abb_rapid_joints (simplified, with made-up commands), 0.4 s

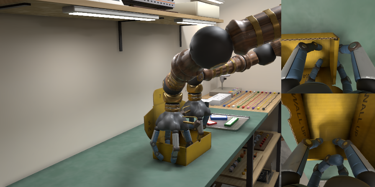R joints 23 64 -95 82 63 -85 113, 691 -36 37, -1 -6 -100, 64 -77 4, 40, tips 0 -37 186, 33 1 186, 0 22 179, 28 0 110. L joints 34 73 -108 84 71 -74 5, 714 172 24, 1 8 -100, -63 77 5, 60, tips 0 40 179, 40 0 179, 0 -40 179, -39 0 179. Torso joints 478. Base. Camera 202 1202 472, 52 -84 -17, -85 -53 -3
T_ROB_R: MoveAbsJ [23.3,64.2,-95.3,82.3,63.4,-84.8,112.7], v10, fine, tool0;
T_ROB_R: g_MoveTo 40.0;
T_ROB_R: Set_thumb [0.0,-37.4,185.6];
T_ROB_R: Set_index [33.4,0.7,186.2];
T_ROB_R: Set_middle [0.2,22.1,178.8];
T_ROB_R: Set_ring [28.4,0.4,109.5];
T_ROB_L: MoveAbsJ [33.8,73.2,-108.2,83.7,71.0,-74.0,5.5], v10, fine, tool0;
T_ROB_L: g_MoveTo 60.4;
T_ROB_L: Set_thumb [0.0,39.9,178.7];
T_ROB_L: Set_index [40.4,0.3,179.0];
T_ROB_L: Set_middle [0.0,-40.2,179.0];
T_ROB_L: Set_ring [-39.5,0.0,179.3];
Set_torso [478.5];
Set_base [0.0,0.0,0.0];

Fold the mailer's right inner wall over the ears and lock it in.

T_ROB_R: MoveAbsJ [23.6,63.9,-95.5,82.3,63.3,-84.3,112.4], v10, fine, tool0;
T_ROB_R: g_MoveTo 13.9;
T_ROB_R: Set_thumb [0.0,-19.0,182.3];
T_ROB_R: Set_index [22.4,-0.3,183.2];
T_ROB_R: Set_middle [-0.8,22.1,178.8];
T_ROB_R: Set_ring [24.4,-0.6,115.5];
T_ROB_L: MoveAbsJ [33.4,73.0,-108.7,83.5,70.5,-73.9,5.8], v10, fine, tool0;
T_ROB_L: g_MoveTo 64.1;
T_ROB_L: Set_thumb [0.0,40.0,178.7];
T_ROB_L: Set_index [45.9,0.3,181.0];
T_ROB_L: Set_middle [1.2,-43.3,180.1];
T_ROB_L: Set_ring [-40.0,-0.1,178.9];
Set_base [0.0,0.1,0.0];
